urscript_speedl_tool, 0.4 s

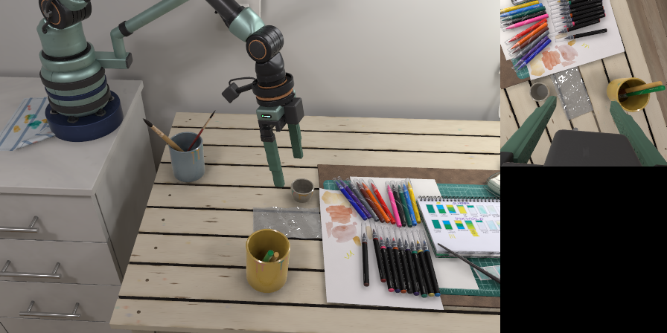R 72 522 603, 21 97 -12, -45 -2 -89, 80. Camera 1462, 0 66 75, 100 0 0

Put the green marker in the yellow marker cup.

speedl(in_tool([-0.030, 0.006, -0.050, 0.01, -0.11, 0.02]), a=5)
rq_move(1)
